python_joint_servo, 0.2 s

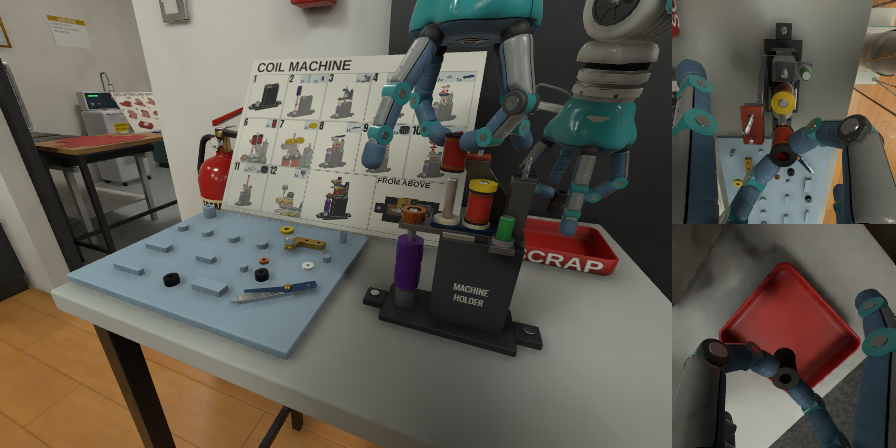R joints 94 21 -94 43 -75 72 -46, 627 -98 81, 13 4 -99, -8 -100 -5, 14, tips 0 -14 111, 75 0 122, 0 13 111, -80 0 121. L joints 91 31 -67 92 -85 96 -54, 431 39 171, -1 -1 -100, -69 -72 1, 14, tips 0 14 110, 80 0 120, 0 -13 111, -76 0 122. Torso joints 468. Base. Head 22 24. Camera 163 34 216, 85 34 -41, 37 -93 0
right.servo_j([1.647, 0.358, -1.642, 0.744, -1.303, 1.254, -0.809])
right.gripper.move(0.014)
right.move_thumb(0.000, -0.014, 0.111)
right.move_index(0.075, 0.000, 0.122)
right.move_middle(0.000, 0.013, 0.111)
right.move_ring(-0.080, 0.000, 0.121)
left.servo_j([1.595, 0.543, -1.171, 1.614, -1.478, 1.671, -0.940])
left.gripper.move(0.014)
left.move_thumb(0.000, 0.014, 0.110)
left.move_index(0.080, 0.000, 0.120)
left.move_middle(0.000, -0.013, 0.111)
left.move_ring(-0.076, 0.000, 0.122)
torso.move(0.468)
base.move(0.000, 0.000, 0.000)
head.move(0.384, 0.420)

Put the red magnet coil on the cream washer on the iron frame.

right.servo_j([1.621, 0.353, -1.647, 0.745, -1.315, 1.223, -0.811])
right.gripper.move(0.000)
right.move_thumb(0.000, -0.010, 0.109)
right.move_index(0.076, 0.000, 0.122)
right.move_middle(0.000, 0.007, 0.107)
right.move_ring(-0.084, 0.000, 0.118)
left.servo_j([1.593, 0.543, -1.172, 1.616, -1.480, 1.667, -0.940])
left.gripper.move(0.000)
left.move_thumb(0.000, 0.011, 0.108)
left.move_index(0.084, 0.000, 0.117)
left.move_middle(0.000, -0.007, 0.107)
